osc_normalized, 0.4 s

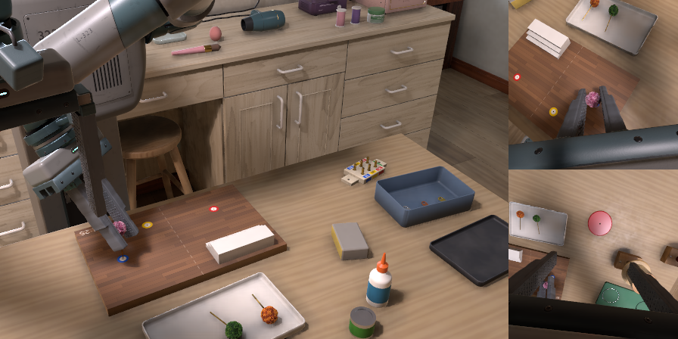R 684 -251 263, 0 0 -100, 0 -100 0, 128. L 511 -103 64, 43 29 -86, 57 -82 1, 24. Camera 1168 -314 606, -69 48 -54, 57 82 0

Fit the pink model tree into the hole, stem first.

[0.000, 0.000, 0.000, 0.000, 0.000, 0.000, -1.00, -0.003, -0.003, -0.023, 0.000, 0.000, 0.000, 0.71]
